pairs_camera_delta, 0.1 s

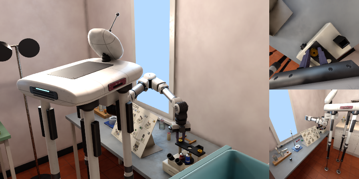R 285 318 1674, 3 94 33, 100 -6 7, 25. Base. Camera 1026, -3 -94 -33

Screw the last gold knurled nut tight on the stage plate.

position x=+0 y=+0 z=+0 rotation rx=+0.7 ry=+22.2 rz=+7.7 grip=-8 | base forward=+0 left=+0 turn_left=+0.0
